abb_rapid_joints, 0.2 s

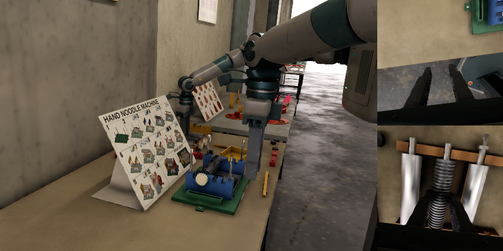R joints 85 42 -115 67 -82 62 -141, 697 -411 28, 0 0 -100, -26 -97 0, 36. L joints 116 64 -125 130 -88 74 -132, 455 339 210, 0 0 -100, -25 -97 0, 38. Torso joints 767. Base. Camera 539 984 483, 10 -96 -27, -99 -11 5
T_ROB_R: MoveAbsJ [85.3,42.1,-115.2,67.5,-81.9,62.4,-141.0], vmax, fine, tool0;
T_ROB_R: g_MoveTo 36.4;
T_ROB_L: MoveAbsJ [116.2,63.5,-124.9,129.6,-88.1,74.1,-132.0], vmax, fine, tool0;
T_ROB_L: g_MoveTo 37.8;
Set_torso [767.2];
Set_base [0.0,0.0,0.0];

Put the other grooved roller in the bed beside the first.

T_ROB_R: MoveAbsJ [85.9,42.1,-115.9,67.8,-81.6,62.3,-140.9], vmax, fine, tool0;
T_ROB_R: g_MoveTo 0.2;
T_ROB_L: MoveAbsJ [116.4,63.5,-124.8,129.6,-87.9,74.3,-132.1], vmax, fine, tool0;
Set_torso [766.0];
